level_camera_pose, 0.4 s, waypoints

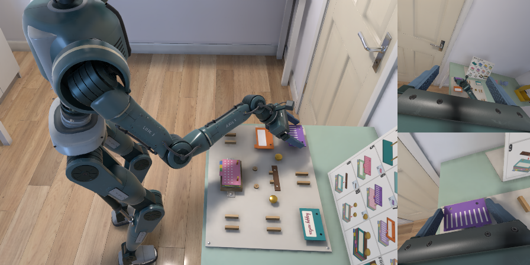R 329 867 807, 79 62 -3, -5 1 -100, 99. L 10 353 1074, 86 36 -36, -27 -27 -92, 110. Base. Camera 915, -1 73 68, 100 1 0
R582717452579562497495501400099 L502588519586536464473473408110 B500500500

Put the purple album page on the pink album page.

R549712431578562496495501400095 L502588518
